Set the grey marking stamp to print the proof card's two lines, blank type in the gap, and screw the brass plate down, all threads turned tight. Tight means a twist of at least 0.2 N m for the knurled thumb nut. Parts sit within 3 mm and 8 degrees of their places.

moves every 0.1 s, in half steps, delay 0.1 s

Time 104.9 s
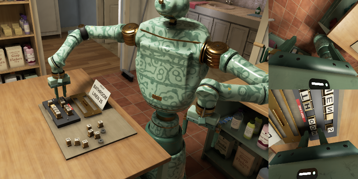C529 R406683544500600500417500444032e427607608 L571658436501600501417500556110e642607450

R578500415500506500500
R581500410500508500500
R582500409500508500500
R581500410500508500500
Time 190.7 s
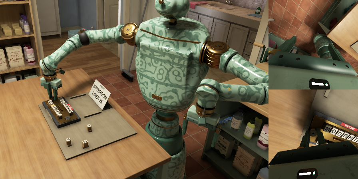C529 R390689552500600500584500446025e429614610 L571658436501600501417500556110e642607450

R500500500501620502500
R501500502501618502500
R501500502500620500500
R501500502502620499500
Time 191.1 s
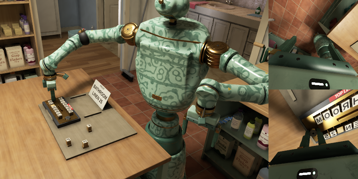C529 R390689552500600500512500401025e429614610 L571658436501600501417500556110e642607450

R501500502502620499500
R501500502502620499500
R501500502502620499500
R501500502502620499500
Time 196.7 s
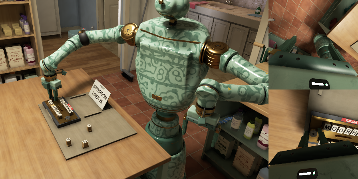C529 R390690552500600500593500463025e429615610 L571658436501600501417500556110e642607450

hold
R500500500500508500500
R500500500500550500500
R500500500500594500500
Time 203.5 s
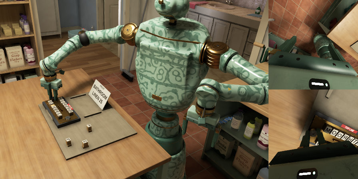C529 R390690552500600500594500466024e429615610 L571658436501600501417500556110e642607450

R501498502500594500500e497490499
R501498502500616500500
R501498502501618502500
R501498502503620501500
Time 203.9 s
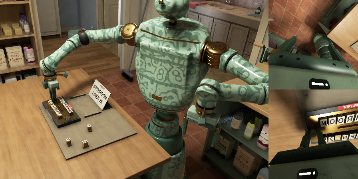C529 R390690552500600500543500410024e429614610 L571658436501600501417500556110e642607450

R501498502502618499500
R501498502500618500500
R501498502503618501500
R501498502502620499500
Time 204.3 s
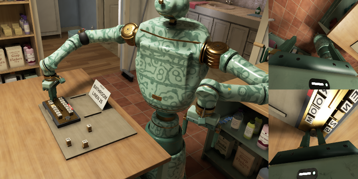C529 R390690552500600500458500409024e429614610 L571658436501600501417500556110e642607450

R501498502502620499500
R501498502502620499500
R501498502502620499500
R501498502502620499500
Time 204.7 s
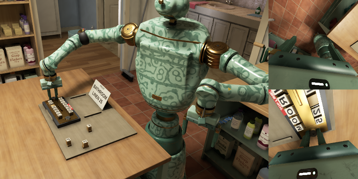C529 R390690552500600500407500464024e429614610 L571658436501600501417500556110e642607450

R501498502502620499500
R501498502502620499500
R501498502502620499500
R501498502500620500500
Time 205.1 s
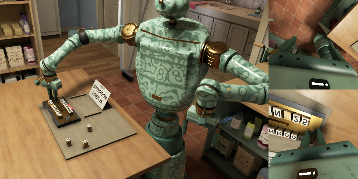C529 R390690552500600500420500560024e428613609 L571658436501600501417500556110e642607450

R501498502500618500500e497490499
R501498502500620500500
R501498502500622500500
R501498502502620499500
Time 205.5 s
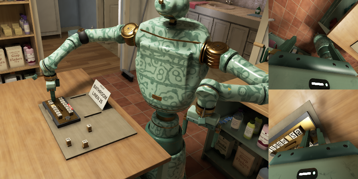C529 R390690552500600499495501600024e428612609 L571658436501600501417500556110e642607450

R501498502502620499500
R501498502503618501500
R501498502503618501500
R501498502502620499500
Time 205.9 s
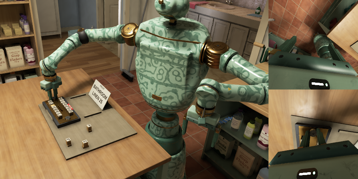C529 R390690552500600500574500567024e428612609 L571658436501600501417500556110e642607450

R501498502500612500500
R501498502500572500500
hold
R501498502500504500500
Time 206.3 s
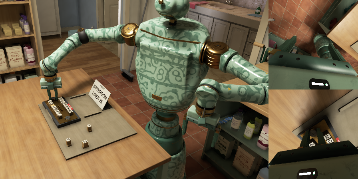C529 R390690552500600500598500520024e428612609 L571658436501600501417500556110e642607450

hold
hold
R501498502500500500510
R501498502500500500508
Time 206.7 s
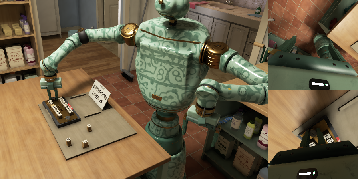C529 R390690552500600500598500519024e428612609 L571658436501600501417500556110e642607450

hold
hold
R501500497500492500500
R502500499500450500500
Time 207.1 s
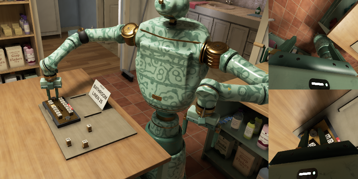C529 R390690552500600500598500521032e428612609 L571658436501600501417500556110e642607450

R500500500500406500500
R500498500500384500500
R500498500500380500500
R501500502500380500500
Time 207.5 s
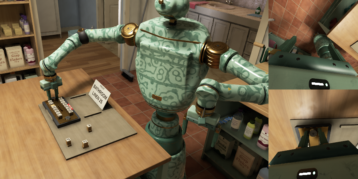C529 R390690552500600500555500584032e428612609 L571658436501600501417500556110e642607450

R501500502500382500500
R500500500500380500500e499496498
R500498500500380500500
R500498500499380498500
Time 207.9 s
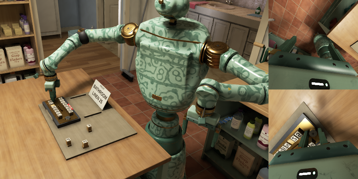C529 R390690552500600500470500595032e428612609 L571658436501600501417500556110e642607450

R503500501499380498500
R500500500500380500500
R501498502500380500500
R501498502500380500500
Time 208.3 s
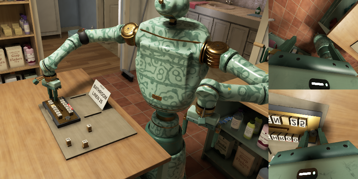C529 R391690552500600500407500537032e428613609 L571658436501600501417500556110e642607450

R500500500498382501500
R500500500500380500500
R500500500500380500500
R500498500500382500500
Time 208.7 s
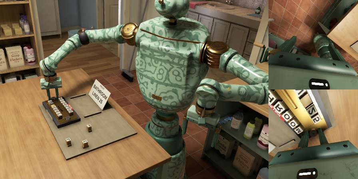C529 R390690552500600500413500451032e429614609 L571658436501600501417500556110e642607450

R501500502500382500500
R500498500498380501500
R500500500498380501500e498496501
R501500502500380500500
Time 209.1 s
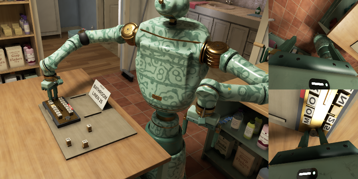C529 R390690552500600500482500402032e429614610 L571658436501600501417500556110e642607450

R501498502500380500500
R501498502500380500500
R500498500500380500500
R502500499499380498500
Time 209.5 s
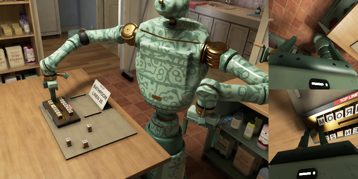C529 R390690552500600500565500424032e429614610 L571658436501600501417500556110e642608450

R500500500499388498480
R500500500500430500500
R500500500498474501500
hold
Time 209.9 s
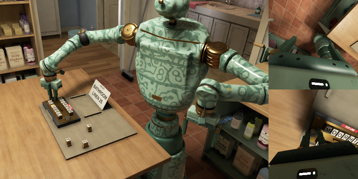C529 R390690552500600500595500468025e429615610 L571658436501600501417500556110e642608450

R500500500500510500500
R500500500500550500500
R500500500500594500500
R500500500500616500500
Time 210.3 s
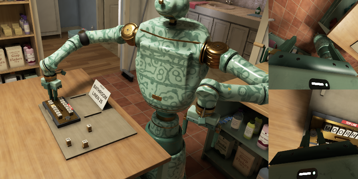C529 R391690552500600500578500437025e429615610 L571658436501600501417500556110e642608450

R500500500500620500500
R500500500502618499500
R500500500502620499500
R500500500503620501500
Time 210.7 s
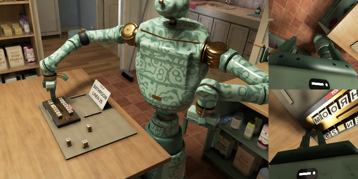C529 R391690552500600500501500400025e429615610 L571658436501600501417500556110e642608450

R501500502503620501500
R501500502502620499500e497490497
R501500502500620500500
R501500502502620499500
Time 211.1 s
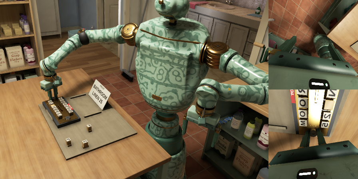C529 R391690552500600500423500436025e428613609 L571658436501600501417500556110e642608450

R501498502502618499500
R501498502502618499500
R501498502500622500500
R501498502500622500500
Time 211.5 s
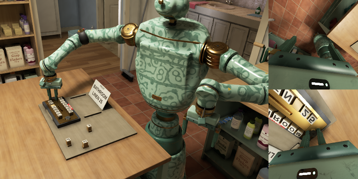C529 R390690552500600500402500519025e428613609 L571658436501600501417500556110e642608450

R501498502500620500500
R501498502502620499500
R501498502502620499500
R503498501500620500500
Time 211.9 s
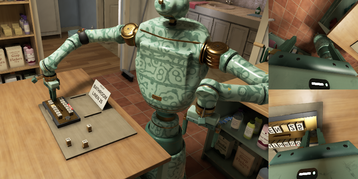C529 R390690552500600500453500588025e428613609 L571658436501600501417500556110e642608450

R503498501501620502500
R503498501502620499500
R503498501500618500500
R503498501500620500500
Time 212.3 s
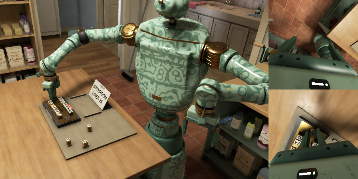C529 R390690552500600500539500592025e428612609 L571658436501600501417500556110e642608450

R503498501500620500500
R503498501500618500500
R502498499502610499500
R502498499502570499500
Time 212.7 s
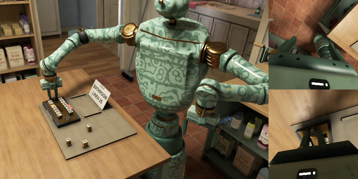C529 R390690552500600500595500530025e428612609 L571658436501600501417500556110e642608450

R502498499500526500500
hold
hold
R500498500500500500510
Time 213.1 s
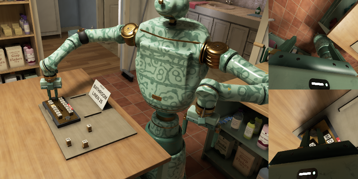C529 R390690552500600500598500519025e428612609 L571658436501600501417500556110e642608450

R500498500500500500508
R501498502500492500500e497492497
R501500502500450500500
R500500500498408501500
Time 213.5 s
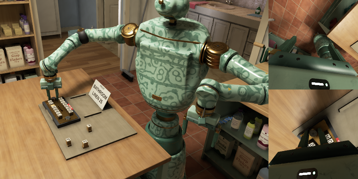C529 R390690552500600500594500534033e428611609 L571658436501600501417500556110e642608450

R502500499500388500500
R501498502500382500500
R500498500499380498500
R500500500499382498500
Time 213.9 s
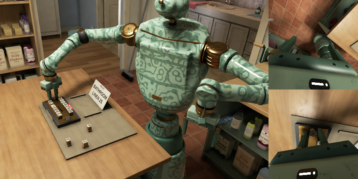C529 R390690552500600500537500593033e428612609 L571658436501600501417500556110e642608450

R502500499500382500500
R501500502500382500500
R501500502500384500500
R500498500500384500500
